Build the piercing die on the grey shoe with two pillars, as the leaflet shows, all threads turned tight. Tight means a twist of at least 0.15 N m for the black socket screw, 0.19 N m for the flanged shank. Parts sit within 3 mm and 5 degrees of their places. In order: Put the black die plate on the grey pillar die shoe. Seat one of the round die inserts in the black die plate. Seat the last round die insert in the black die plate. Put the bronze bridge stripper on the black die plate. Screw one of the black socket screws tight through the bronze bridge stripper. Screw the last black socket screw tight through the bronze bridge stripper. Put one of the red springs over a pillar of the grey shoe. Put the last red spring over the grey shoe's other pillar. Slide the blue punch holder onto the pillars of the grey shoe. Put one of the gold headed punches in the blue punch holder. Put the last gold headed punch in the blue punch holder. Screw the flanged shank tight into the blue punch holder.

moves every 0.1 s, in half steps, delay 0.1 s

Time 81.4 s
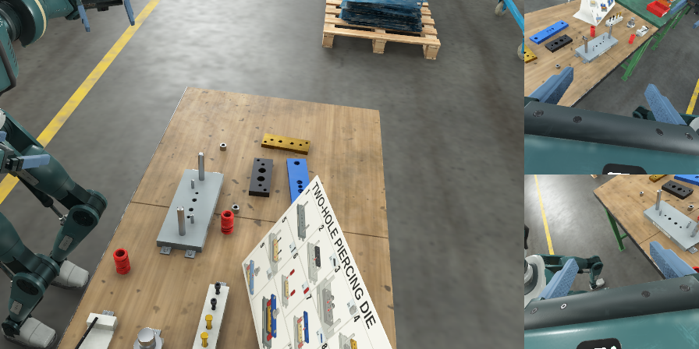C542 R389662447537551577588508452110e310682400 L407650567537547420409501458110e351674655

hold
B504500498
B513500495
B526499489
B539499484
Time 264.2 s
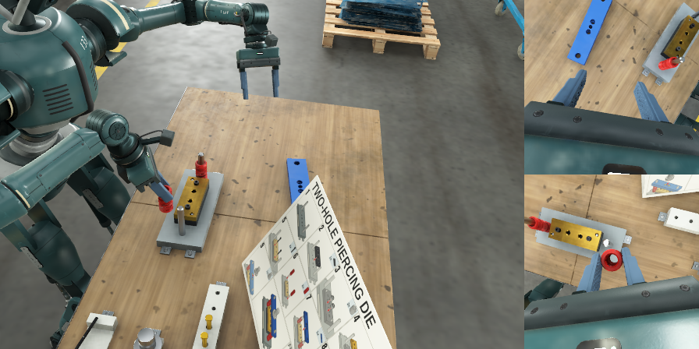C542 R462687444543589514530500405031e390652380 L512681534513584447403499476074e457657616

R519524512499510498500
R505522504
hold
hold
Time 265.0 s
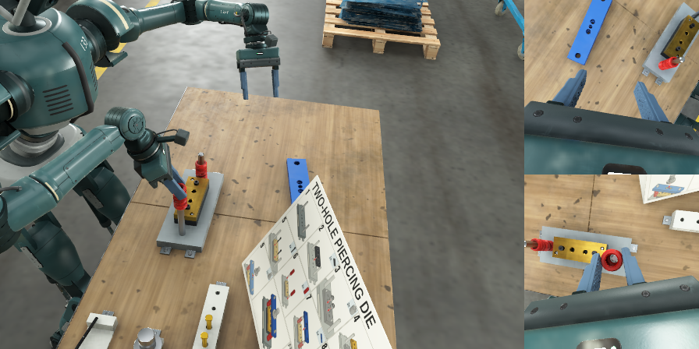C542 R468691448545589509520500402031e398653384 L512681534513584447403499476074e456656616

R498526501
R500540500
R500552500501500502500
R497562499
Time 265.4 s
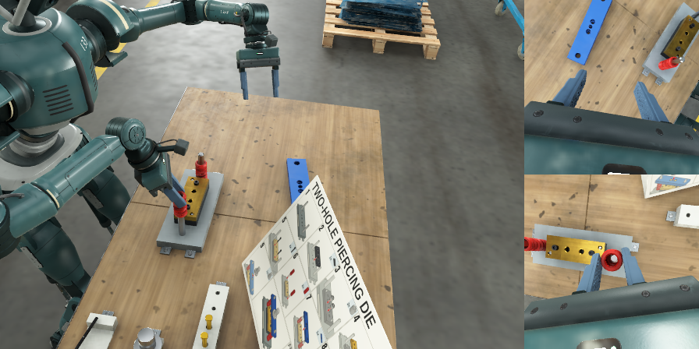C542 R468699448545589509519500402031e397657384 L512681534513584447403499476074e456656616

R498562501
R498554501
R498542501
R498530501
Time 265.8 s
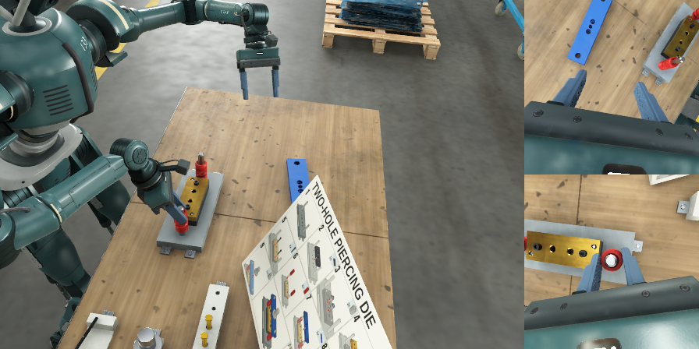C542 R468711448545589509519500402031e396663385 L512681534513584447403499476074e456656616

R497518502
R498508501
hold
hold
R500500500500500500500
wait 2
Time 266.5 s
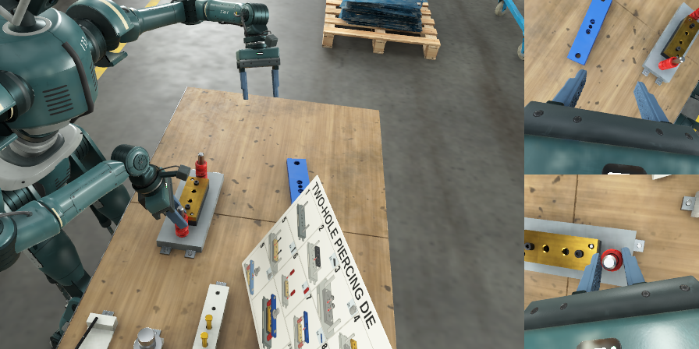C542 R468714448545589509519500402031e396665385 L512681534513584447403499476074e456656616

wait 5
R500500500500500500515 L502502496
L516512484500502500500
L532526468500504500500
L547542450502508499500
R500496500 L560554436502510499500
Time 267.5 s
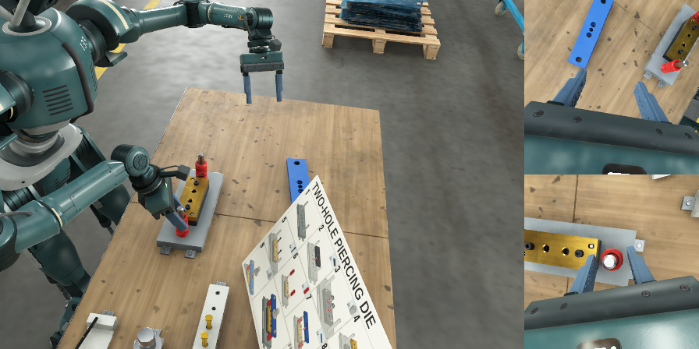C542 R468714448545589509519500402046e396665385 L516684530512584447403499478074e460658612

R500480500 L563562429503512501500
R498460501 L563564429503514501500
R497442499 L562568430502514499500
R501436497 L559572434502514499500
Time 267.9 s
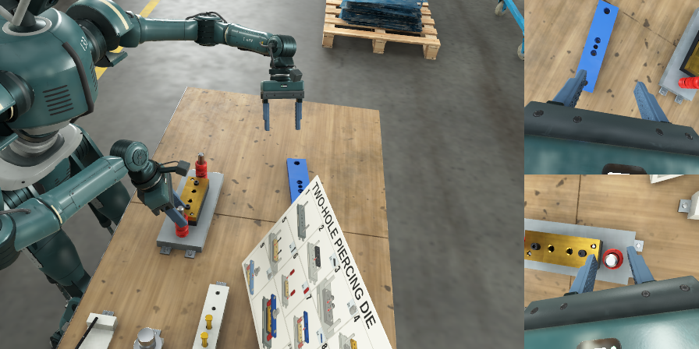C542 R467710448545589509519500402046e396663385 L529697515506585448401499487074e472665594

R505444485 L550576439502512499500
R509460467500504500500 L539574448502510499500
R514472437500508500500 L521562465
R521480407500512500500 L508546482501502497500
